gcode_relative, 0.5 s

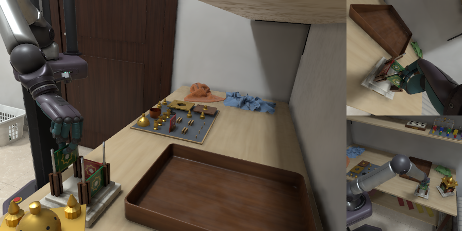R 667 -24 147, 16 -15 -98, 80 60 4, 0, tips 14 38 124, 24 53 125, 6 54 125, -11 43 56, -22 42 51. Camera 1263 -113 472, -77 52 -37, 53 84 8

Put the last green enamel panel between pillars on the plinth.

G91 G1 X-0.3 Y-0.1 Z-28.8 A0.0 B0.1 C1.0 S0.0
